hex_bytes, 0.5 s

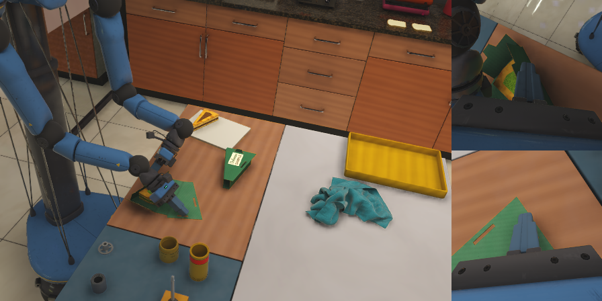R -70 1120 1088, 72 60 -34, -43 0 -90, 0. L -210 1085 1216, -53 62 -58, -18 59 79, 0. Base. Camera 1140, 4 61 79, 100 -7 0

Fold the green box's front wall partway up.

800800800800800800FFF7E97F1805800800800FF5800800800
